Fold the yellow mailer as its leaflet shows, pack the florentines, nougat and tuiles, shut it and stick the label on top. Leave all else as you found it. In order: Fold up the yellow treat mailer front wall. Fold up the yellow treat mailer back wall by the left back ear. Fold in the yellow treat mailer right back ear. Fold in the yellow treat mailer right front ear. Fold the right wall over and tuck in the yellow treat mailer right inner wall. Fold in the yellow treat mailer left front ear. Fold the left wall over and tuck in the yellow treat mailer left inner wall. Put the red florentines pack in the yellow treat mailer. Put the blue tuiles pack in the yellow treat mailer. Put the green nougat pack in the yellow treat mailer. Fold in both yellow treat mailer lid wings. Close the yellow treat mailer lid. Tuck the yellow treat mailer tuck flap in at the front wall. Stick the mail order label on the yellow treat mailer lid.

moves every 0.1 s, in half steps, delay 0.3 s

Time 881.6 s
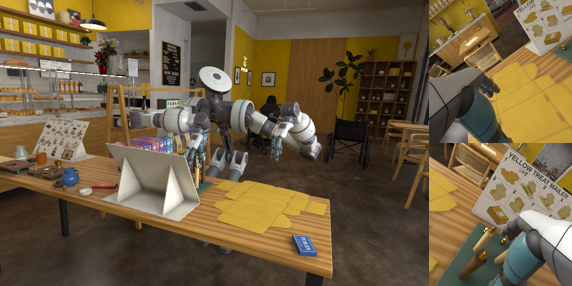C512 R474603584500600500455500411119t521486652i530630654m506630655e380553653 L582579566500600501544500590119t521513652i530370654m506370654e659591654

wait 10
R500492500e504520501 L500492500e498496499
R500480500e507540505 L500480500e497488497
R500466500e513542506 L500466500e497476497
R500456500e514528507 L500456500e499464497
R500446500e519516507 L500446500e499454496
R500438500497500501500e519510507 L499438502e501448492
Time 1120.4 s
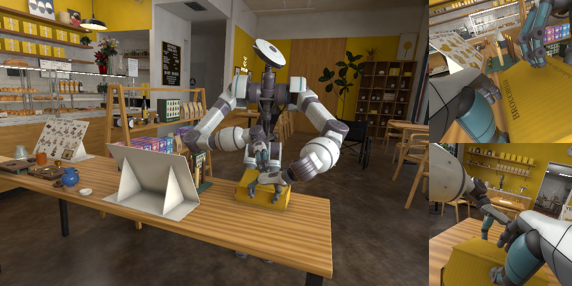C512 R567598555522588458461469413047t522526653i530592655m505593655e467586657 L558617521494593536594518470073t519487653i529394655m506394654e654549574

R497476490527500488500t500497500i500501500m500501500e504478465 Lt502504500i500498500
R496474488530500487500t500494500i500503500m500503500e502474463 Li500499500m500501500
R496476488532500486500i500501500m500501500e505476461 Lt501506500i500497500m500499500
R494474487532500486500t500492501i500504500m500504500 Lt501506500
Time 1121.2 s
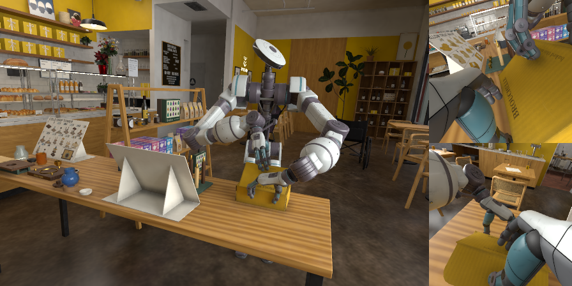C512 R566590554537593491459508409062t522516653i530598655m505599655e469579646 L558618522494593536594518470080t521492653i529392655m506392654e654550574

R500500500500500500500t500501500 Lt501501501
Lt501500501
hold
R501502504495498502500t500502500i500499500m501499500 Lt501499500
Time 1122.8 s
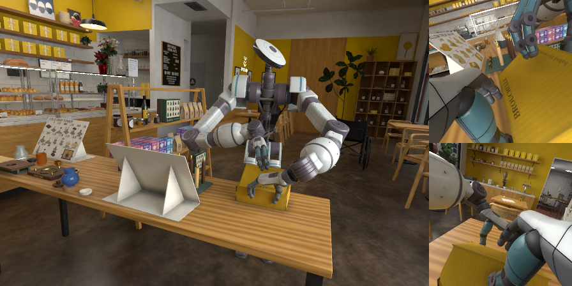C512 R566593554523588459464468412058t522517654i530595655m506596655e466583655 L558618522494593536594518470080t521492653i529392655m506392654e654550574

R499520496476500509500t500505500 Li501500500
R499520496480500508500
R499520497485500506500
R499518497 Lt504500500
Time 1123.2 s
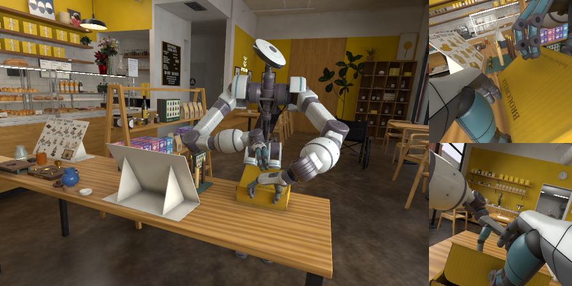C512 R566596553516579441467448421052t522521653i530592654m506596654e466587661 L558618522494593536594518470080t520492653i529392655m506392654e654550574

R498512495
R498506493497502501500 Lt505500500
Li502499500
hold
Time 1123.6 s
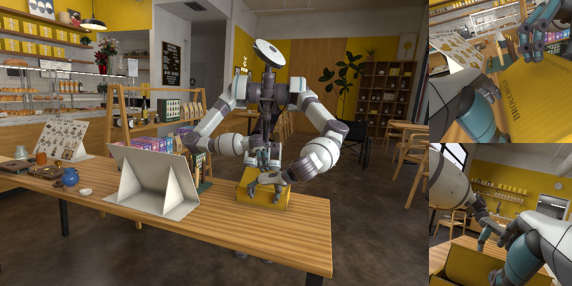C512 R566598554514575436469441425053t522521653i530592654m506596654e466589664 L558617521494593536594518470080t520492653i529392655m506392654e654550574

Lt505500501
Lt506500501
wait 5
Lt506500500
hold
hold
Lt507500500
hold
hold
Li501500499
hold
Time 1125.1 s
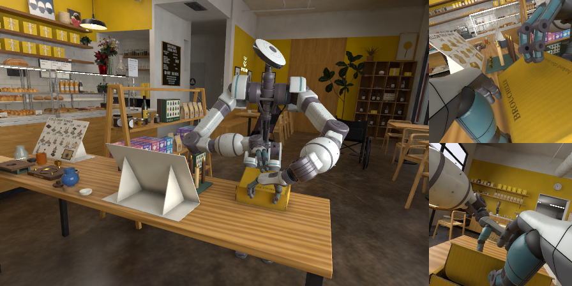C512 R566599554513575435469441425053t522520653i530592654m506596654e466590665 L558618521494593536594518470081t521493653i530392654m506392654e654550574

hold
Li501499500
L501502503502500501500
Li501499501
Lt507500500
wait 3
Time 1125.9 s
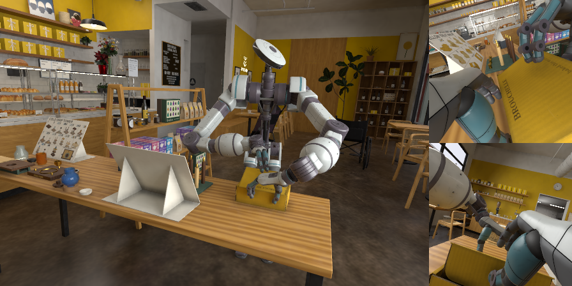C512 R566599554513575435469441425053t522520653i530592654m506596654e466590665 L558618521494593536594518470081t521493653i530391655m506392654e653550574

hold
hold
Lt507499501
hold
hold
L501502504
hold
hold
Li500499500
hold
hold
Lt507499500
hold
hold
Li501500500
hold
hold
hold
hold
hold
hold
Li502499500
hold
hold
hold
hold
hold
hold
Li501499500
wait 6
Lt507498500
hold
hold
hold
hold
hold
R498508493508500496500
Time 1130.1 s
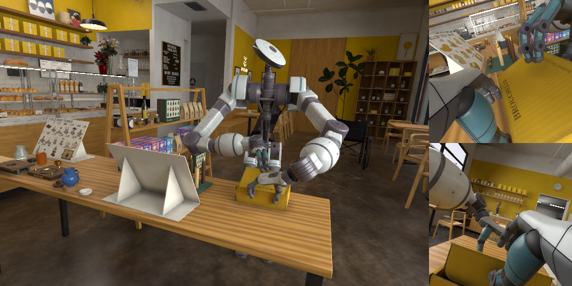C512 R566599554513575435469441425053t522520653i530592654m506596654e466590665 L558618521494593536594518470081t521493653i530392655m506392654e653550574

R499514496515500493500e498492489
R501516498515500494500 Li500499500
R502516501510502497500
R501512503510502495500
R501506503515500493500 L501500503
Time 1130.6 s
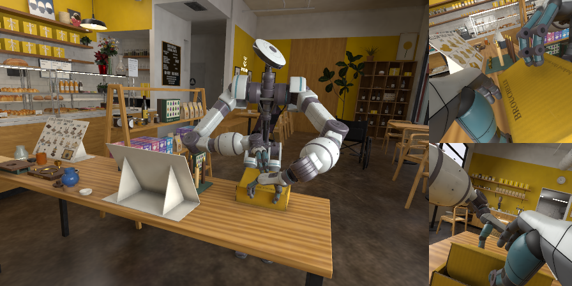C512 R566600554516579441468447421052t522521653i530592654m506596654e466589664 L558618521494593536593518469081t522493653i530392655m506392654e653550574

R499500502518500491500t500505499i500498500m500498500
R500498500520500492500 Lt503499501
R500496500522500493500i500498500m500498500
R501496498522500493500t500504500m500497500e498484476 Lt502498501
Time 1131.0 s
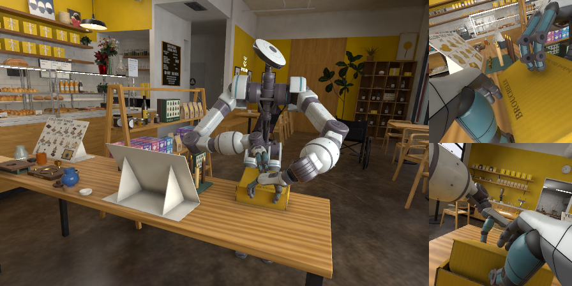C512 R567602555519583448466456417050t522523653i530592654m506596654e466589663 L558618522494593536593518469081t524493653i530391655m506392654e654550574

R501496498522500493500i500499500 Li500501500
R501496496522500491500 Lt501498500
R501500498527500490500 Lt500499500
R501502498529500489500
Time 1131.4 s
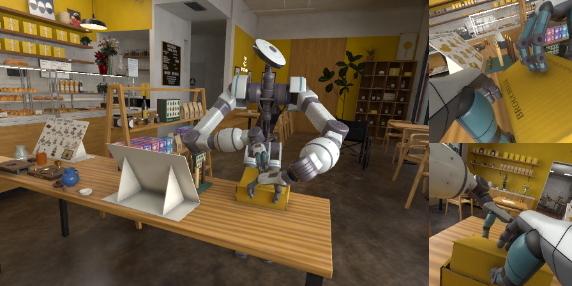C512 R567601556523588460464469412047t522526653i530590654m506596654e466587659 L558618522494593536594518470081t524493654i530391655m506392654e654550574

R501506498527500488500 Lt499500499
R500510500522500491500t500503500i500498500m500496500e501490485 Lt499500499
R500512500520500492500t500504500m500495500e500490487 Lt498500499
R499510497517500493500t500505499i500497500e500492487 Lt498501500
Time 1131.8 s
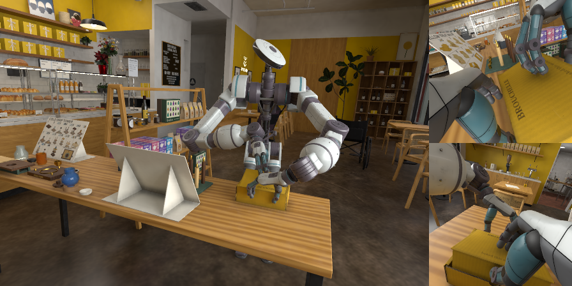C512 R567601556530592476462488408045t522527653i530589654m506595654e467584655 L558618522494593536594518470080t524492654i530392655m506392654e654550574

R501506498513500494500m500496499
Rt499496501i500502501m500497500
Rt499494501i500503501
Rm499498501
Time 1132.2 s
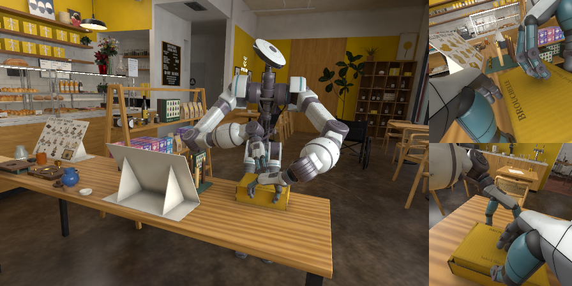C512 R567603556535593488462502407038t522531652i530587654m506592654e467582652 L558618522494593536594518470080t522492653i530392655m506392654e654550574

hold
R500502500
R500500500
R499502502
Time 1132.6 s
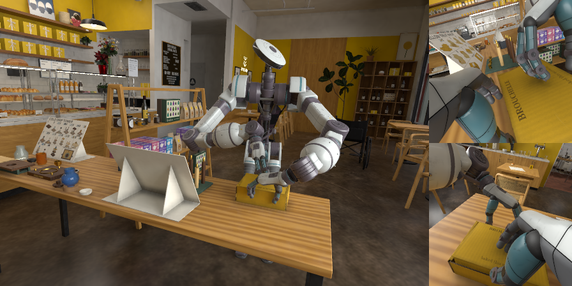C512 R568603556535593489462503408043t521526653i530589655m506590655e467582652 L558618522494593536594518470081t522493653i530392655m506392654e654550574

Rm500499499
hold
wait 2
R498502499500498500500m500501500
R497506501503498497500
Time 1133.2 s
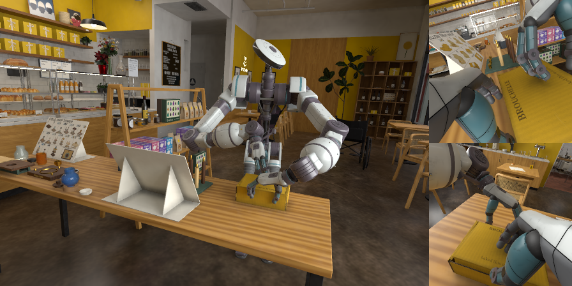C512 R567603556535593489462503408043t521526653i530589655m505589654e467583652 L558618522494593536594518470081t522493653i530392655m506392654e654550574

R497510501508498496500m501501501
R499514504510498497500
R499512502510498497500m500501501
R499514502508498496500
R500512500508500496500
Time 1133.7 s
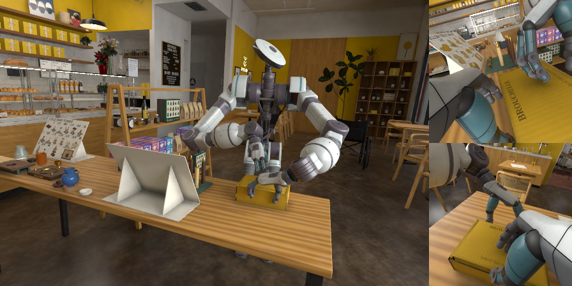C512 R567605557537593492463507407043t521526653i530589655m506589654e466582652 L558618522494593536594518470081t522493653i530392655m506392654e654550574

R500514500507500498500
R500512500
R500514500
R501518503
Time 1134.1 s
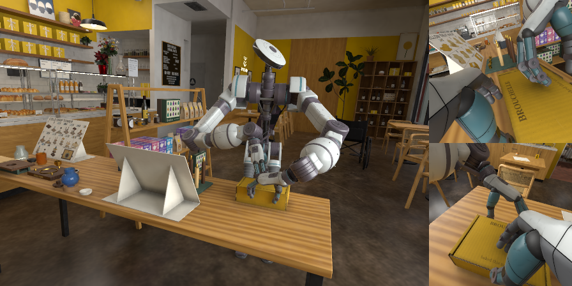C512 R567607557539592497464513407044t521526653i530589655m506590655e467583652 L558618522494593536594518470081t522493653i530392655m506392654e654550574

R501520503
hold
R500500500503500499500m498503502
Rm498503503
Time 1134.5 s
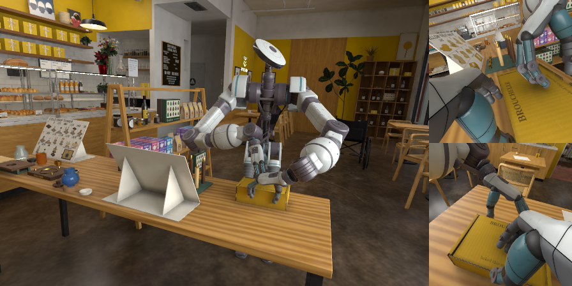C512 R567608557539592497465512407043t521526653i530589655m507589653e467583652 L558618522494593536594518470081t522493653i530392655m506392654e654550574

R500502500m498503502
Rm499503502
hold
hold
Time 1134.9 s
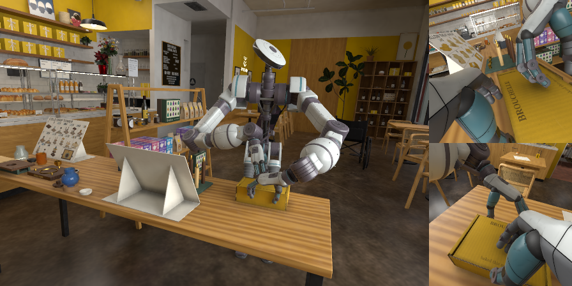C512 R567607557539592498465512407043t521526653i530589655m505589654e467583652 L558618522494593536594518470081t522493653i530392655m506392654e654550574

R499476502m500503501 L498482480500498500500
R499446502t500501500 L499460460500496500500
R492422497m501500500 L507442449500494500500
R484426497499500502500m501498499e488466475 L520440454
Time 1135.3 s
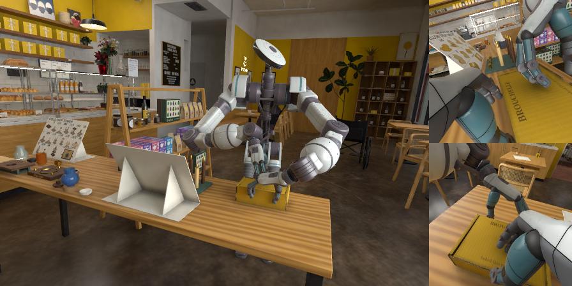C512 R567607557539592498465513407043t521526653i530589655m505590655e467583652 L558618522494593536594518470081t522493653i530392655m506392654e654550574

R470432496489500507500e475464487 L542436459500498500500
R459440496480500516500e466466501 L558430461
R446448498474502521500e461470514 L571432465
R438448495471502522500e457470521 L576430465t500498500i500502500m500502500
